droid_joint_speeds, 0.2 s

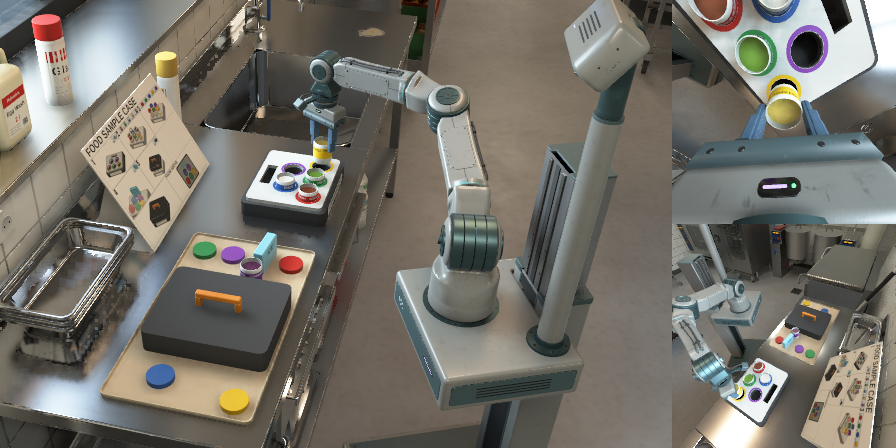R joints -75 -72 -100 65 -70 89 -78, 240 -620 120, 1 0 -100, 59 -81 0, 49. Torso joints 539. Base. Camera 653 1225 1217, -20 -79 -58, -98 21 4

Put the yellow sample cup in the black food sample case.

[0.01, -0.02, -0.01, 0.01, -0.01, -0.02, 0.00, 0.61, 0.000, 0.000, 0.000, 0.00]
